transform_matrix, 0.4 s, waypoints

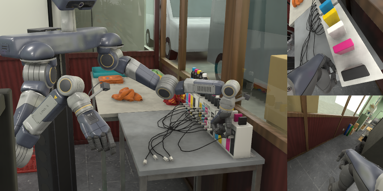R 445 -271 234, 11 24 -96, 91 -42 0, 36, tips 15 12 111, 15 82 113, 7 44 74, -10 40 66, -21 39 60. L 622 344 94, 36 -25 -90, 77 -46 43, 0, tips 11 -41 107, 19 -54 109, 7 -44 64, -10 -42 57, -21 -41 52. Base. Camera 1071 -1014 692, -53 80 -28, 83 55 0
right matrix: 0.410 0.905 0.113 0.445 0.874 -0.425 0.237 -0.271 0.263 0.001 -0.965 0.234; gripper: 0.036; thumb: 0.015 0.012 0.111; index: 0.015 0.082 0.113; middle: 0.007 0.044 0.074; ring: -0.010 0.040 0.066; little: -0.021 0.039 0.060
left matrix: 0.523 0.775 0.355 0.622 0.852 -0.460 -0.250 0.344 -0.031 0.434 -0.901 0.094; gripper: 0.000; thumb: 0.011 -0.041 0.107; index: 0.019 -0.054 0.109; middle: 0.007 -0.044 0.064; ring: -0.010 -0.042 0.057; little: -0.021 -0.041 0.052
base: 0.000 0.000 0.000

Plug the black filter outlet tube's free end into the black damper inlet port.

right matrix: 0.410 0.905 0.111 0.447 0.874 -0.425 0.235 -0.269 0.259 0.000 -0.966 0.234; middle: 0.006 0.043 0.074
left matrix: 0.530 0.765 0.364 0.629 0.847 -0.467 -0.253 0.344 -0.024 0.443 -0.896 0.097; thumb: 0.022 -0.065 0.087; index: 0.026 -0.028 0.087; middle: 0.007 -0.045 0.063; ring: -0.010 -0.043 0.057; little: -0.021 -0.042 0.051
base: 0.000 0.000 0.001
